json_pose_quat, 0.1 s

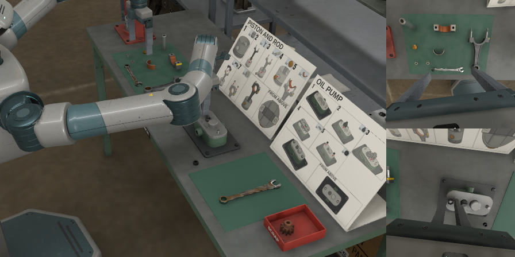R 685 -214 876, 0 0 -100, -13 -99 0, 24. L 659 196 954, 0 0 -100, 0 -100 0, 128. Base. Camera -193 -1442 1958, 45 65 -61, 84 -55 2
{"right": {"position": [0.685, -0.214, 0.876], "rotation": [0.002, -0.998, 0.067, 0.000], "gripper": 0.024}, "left": {"position": [0.659, 0.196, 0.954], "rotation": [0.001, -1.000, -0.001, 0.001], "gripper": 0.128}, "base": [0.000, 0.000, 0.000]}

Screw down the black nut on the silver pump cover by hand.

{"right": {"position": [0.685, -0.215, 0.876], "rotation": [-0.003, -1.000, -0.024, -0.002]}, "left": {"position": [0.659, 0.196, 0.953], "rotation": [0.001, -1.000, -0.001, 0.002]}}
